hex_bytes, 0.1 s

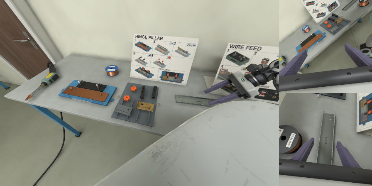R 394 408 336, -58 81 11, 18 0 98, 76. L -392 187 13, 46 57 68, 70 24 -67, 128. Base. Head -31 48. Camera 1327, 0 74 67, 100 0 0

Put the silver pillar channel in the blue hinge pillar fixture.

8078298588118017EA682800800800800800800000800800800800800
